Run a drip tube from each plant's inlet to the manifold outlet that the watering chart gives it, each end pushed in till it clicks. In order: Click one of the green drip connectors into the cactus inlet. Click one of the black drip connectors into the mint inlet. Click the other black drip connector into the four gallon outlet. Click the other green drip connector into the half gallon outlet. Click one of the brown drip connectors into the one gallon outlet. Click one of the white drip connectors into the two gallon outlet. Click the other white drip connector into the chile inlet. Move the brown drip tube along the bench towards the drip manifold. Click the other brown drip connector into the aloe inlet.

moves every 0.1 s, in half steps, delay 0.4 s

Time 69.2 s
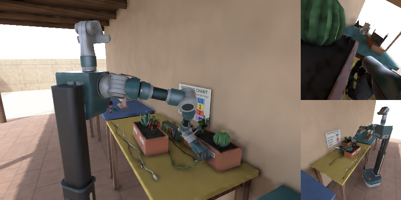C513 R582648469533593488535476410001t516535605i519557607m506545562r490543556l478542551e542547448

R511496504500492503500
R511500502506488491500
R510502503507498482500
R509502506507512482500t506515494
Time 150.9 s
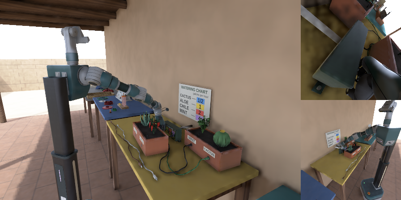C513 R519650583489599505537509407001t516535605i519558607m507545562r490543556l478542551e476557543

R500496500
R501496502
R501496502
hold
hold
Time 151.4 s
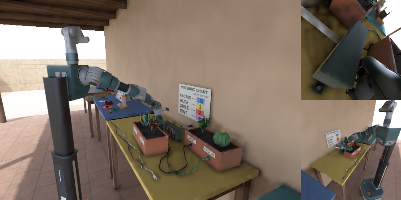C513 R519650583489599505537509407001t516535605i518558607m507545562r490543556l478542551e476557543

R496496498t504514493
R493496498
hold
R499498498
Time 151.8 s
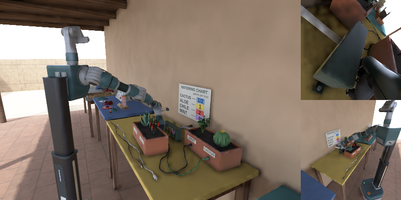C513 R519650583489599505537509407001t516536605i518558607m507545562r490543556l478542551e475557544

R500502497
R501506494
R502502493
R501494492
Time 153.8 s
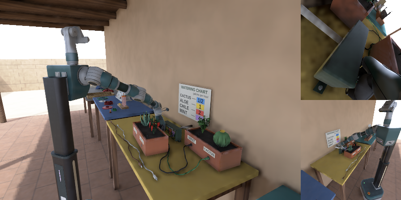C513 R519650583489599505537509408001t517535605i519558607m507545562r490543556l478542551e475558544

hold
hold
R500496500
R503496500
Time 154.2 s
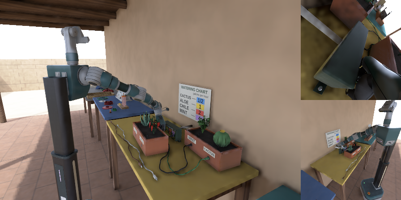C513 R520650583489599505537509407001t517535606i519558607m507545562r490543556l478542551e475557544

hold
hold
R492496496t505514493i503486491
R481498492
R478500487
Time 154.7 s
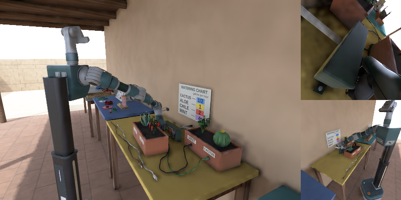C513 R520650583489599505537509407001t516535606i519558607m507545562r490543556l478542551e475557545

R479504486
hold
hold
R496498498
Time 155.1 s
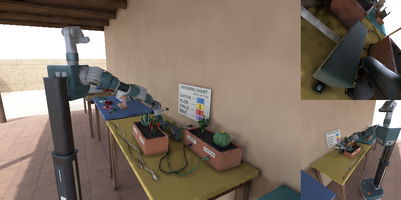C513 R518650583489599505537509407002t519535606i519557607m507545562r490543556l478542551e476557542

hold
hold
hold
hold
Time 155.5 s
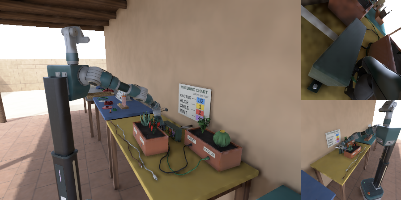C513 R517650581489599505537509407002t519535606i519557606m507545562r490543556l478542551e478557540

hold
hold
R495496496
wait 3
R504498502
R511498504
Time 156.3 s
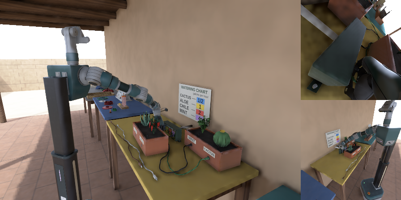C513 R516650581489599505537509407002t519535606i519557606m507545562r490543556l478542551e478556540

R511498504t501515492
R508498504
R508500501
R508504501
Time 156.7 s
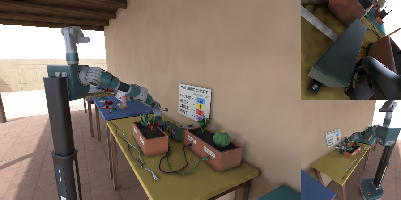C513 R517650582489599505537509407002t519535606i519557606m507545562r490543556l478542551e477557540

R505502504
R503496508
R503490508
R503484508
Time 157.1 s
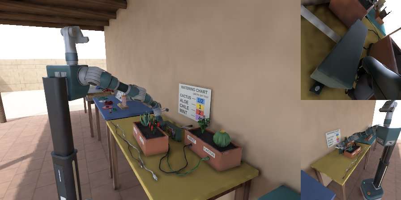C513 R518651582489599505537509407001t517535606i519557607m507545562r490543556l478542551e475558543

R505484504
R507486500
R509492496
R509496496
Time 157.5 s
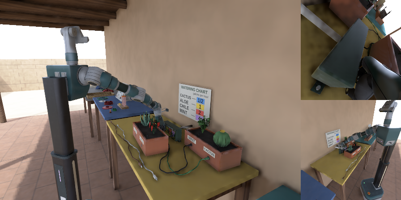C513 R518651582489599505536509407001t517535606i519558607m507545562r490543556l478542551e474558544

R509502496
R507506500
R505504504
R503500508
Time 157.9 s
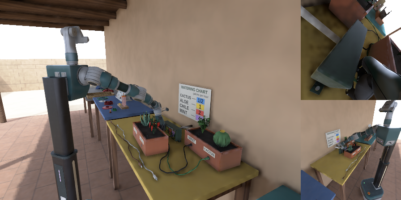C513 R518650582489599505536509407001t517536606i518558607m507545562r490543556l478542551e476557543

R505492506
R506488505
R508488504
hold
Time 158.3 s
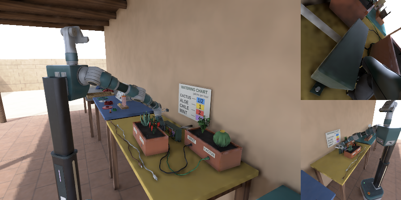C513 R519652582489599505536509407001t516536605i519558607m507545562r490543556l478542551e474558544

hold
hold
R500494500
R494492499
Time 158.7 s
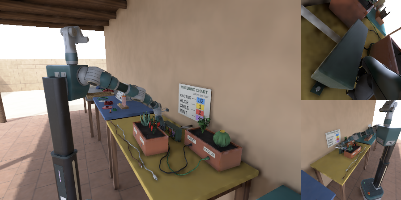C513 R519651582489599505536509407001t516536605i518558607m507545562r490543556l478542551e474558544

R496488501
R496484505
R500488503
R502496499
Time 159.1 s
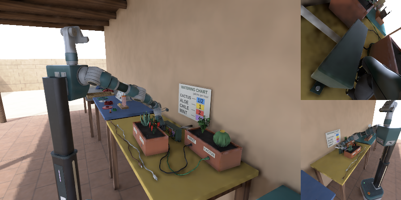C513 R518651582489599505536509407001t517536605i519558607m507545562r490543556l478542551e475558543

R502496496
R502490496
R502484499
R500484503
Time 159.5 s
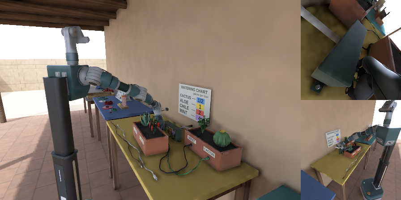C513 R518649582489599505537509407001t517535606i519558607m507545562r490543556l478542551e477557542

R498488507
R496494508
R496500505
R497504502
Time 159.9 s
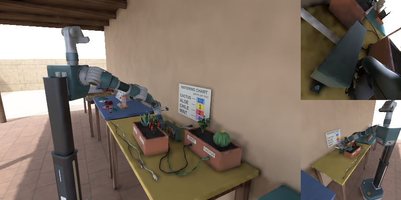C513 R518648582489599505537509407001t517535606i519558607m507545562r490543556l478542551e477556541

R499506498
R501504494
R501500492
R501496492
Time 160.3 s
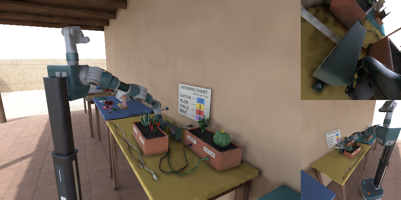C513 R518648583489599505537509407001t518535606i519558607m507545562r490543556l478542551e477556542

R501492494
R499490498
R498492501
hold
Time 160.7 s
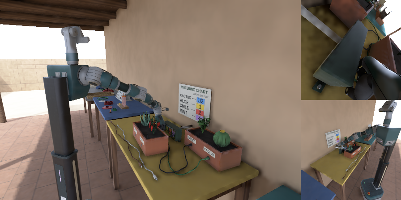C513 R519649583489599505537509407001t517535606i519558607m507545562r490543556l478542551e476557543

hold
hold
hold
R502496499
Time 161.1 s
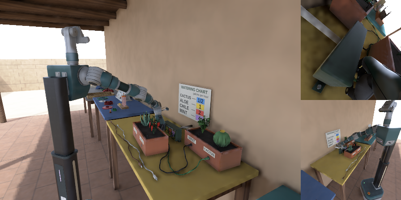C513 R519649583489599505537509407001t517535606i519558607m507545562r490543556l478542551e476556543

hold
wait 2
R492496496
R484496492
R482498489
